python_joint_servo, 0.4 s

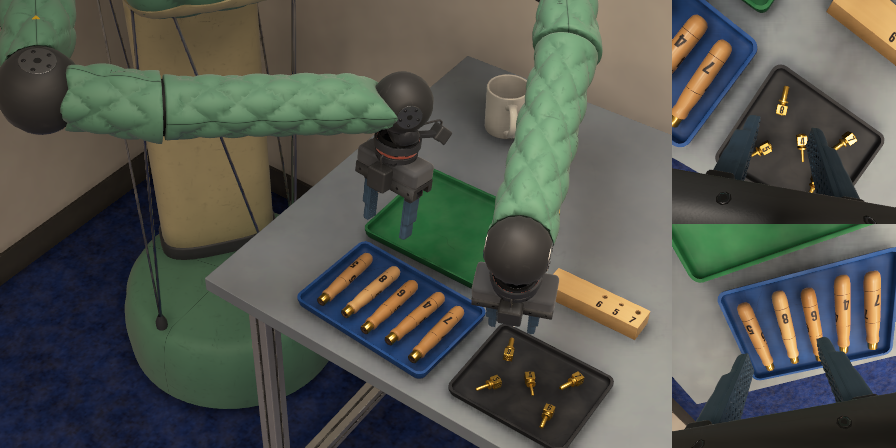R joints 82 11 -97 94 -104 89 -37, 717 156 141, 8 -12 -99, 85 53 0, 60. L joints 84 29 -101 63 91 -92 2, 938 272 105, -25 16 -95, 54 84 0, 45. Torso joints 776. Camera 1897 -252 1279, -71 20 -68, 28 96 -2
right.servo_j([1.429, 0.193, -1.685, 1.647, -1.820, 1.549, -0.650])
right.gripper.move(0.060)
left.servo_j([1.460, 0.508, -1.762, 1.096, 1.595, -1.607, 0.029])
left.gripper.move(0.045)
torso.move(0.776)

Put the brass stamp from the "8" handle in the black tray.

right.servo_j([1.429, 0.193, -1.685, 1.646, -1.819, 1.550, -0.651])
left.servo_j([1.489, 0.514, -1.739, 1.108, 1.602, -1.653, 0.033])
left.gripper.move(0.060)
